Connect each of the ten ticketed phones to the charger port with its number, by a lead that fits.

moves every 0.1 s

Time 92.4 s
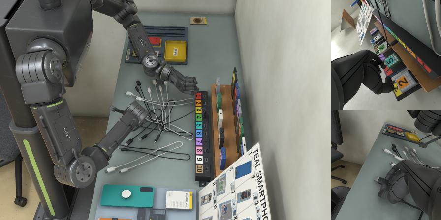C544 R465774517460591512530501595004t515528590i515550591m506537554r492533549l482533544e437733427 L535747537598514512487500599013t514478590i514443592m505463562r492466555l482467550e458713617

R502479500500500497500t500503499i500497499l500501499
R505474499499499494500m500500501r499502500l500501500
R511473497499498489500m500499502
R517475496498498484500r500501501l500500501
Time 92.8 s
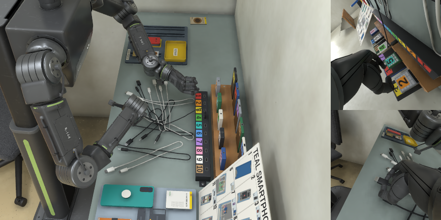C544 R467767517465593511530499595004t515527590i515550591m505538554r491535548l482535544e438732426 L535747537598514512487500599013t514478590i514443592m505463562r492466555l482467550e458713617

R522481496497497480500
R524486496496497478500
R525491495495497477500
R525493495495497476500
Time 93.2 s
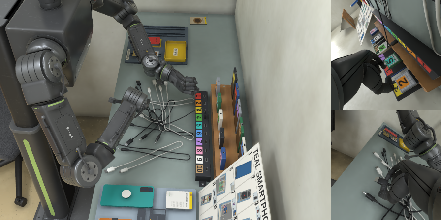C544 R474762515484598508527497596004t515527590i515550591m505537555r492535549l482534544e442730425 L535747537598514512487500599013t514478590i514443592m505463562r492466555l482467550e458713617

R525493495496497476500
R526493495496497476500
R526493494496497476500
R526494494495497476500
